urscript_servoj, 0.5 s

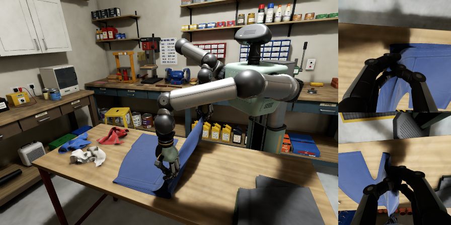R joints 126 14 -99 125 -70 29 66, 357 -7 1056, 0 0 -100, -73 69 0, 0, tips 0 1 140, 23 -3 141, 0 17 148, -23 2 143. L joints 108 22 -124 62 -73 27 -95, 668 247 954, 0 -1 -100, 72 -70 1, 0, tips 0 -1 140, 23 5 140, 0 -16 148, -23 1 143. Torso joints 717. Base. Camera 830 807 1463, -29 -88 -37, -94 33 -5
servoj([2.1989, 0.2501, -1.7232, 2.1783, -1.2176, 0.4999, 1.1544]) # right
rq_move(255) # right
set_thumb([0.000, 0.001, 0.140]) # right
set_index([0.023, -0.003, 0.141]) # right
set_middle([0.000, 0.017, 0.148]) # right
set_ring([-0.023, 0.002, 0.143]) # right
servoj([1.8825, 0.3824, -2.1662, 1.0881, -1.2696, 0.4740, -1.6510]) # left
rq_move(255) # left
set_thumb([0.000, -0.001, 0.140]) # left
set_index([0.023, 0.005, 0.140]) # left
set_middle([0.000, -0.016, 0.148]) # left
set_ring([-0.023, 0.001, 0.143]) # left
set_torso([0.717])
set_base([0.000, 0.000, 0.0000])

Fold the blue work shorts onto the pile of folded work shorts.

servoj([2.2070, 0.2603, -1.7169, 2.1715, -1.2215, 0.5112, 1.1423]) # right
set_thumb([0.000, 0.015, 0.130]) # right
set_index([0.023, -0.005, 0.141]) # right
set_middle([0.000, -0.005, 0.140]) # right
set_ring([-0.023, -0.005, 0.141]) # right
servoj([1.8940, 0.3801, -2.1632, 1.0815, -1.2824, 0.4918, -1.6593]) # left
set_thumb([0.000, -0.016, 0.130]) # left
set_index([0.023, 0.004, 0.141]) # left
set_middle([0.000, 0.005, 0.140]) # left
set_ring([-0.023, 0.006, 0.140]) # left
set_base([0.000, 0.000, 0.0003])
